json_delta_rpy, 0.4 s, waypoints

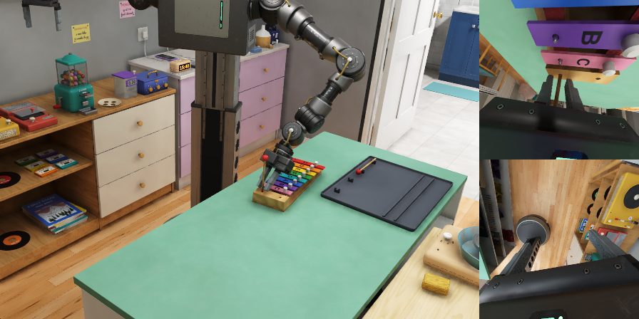R 350 -528 1286, 0 0 -100, 0 -100 0, 110. L 470 341 844, 55 -34 -76, 52 86 -1, 24. Base. Camera 1978 585 1688, -88 -19 -44, -24 97 5

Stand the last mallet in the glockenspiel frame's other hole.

{"left": {"position": {"x": -35.5, "y": 26.3, "z": 30.7}, "rotation": {"roll": 0.0, "pitch": -0.1, "yaw": 0.0}, "grip": 0.26}}
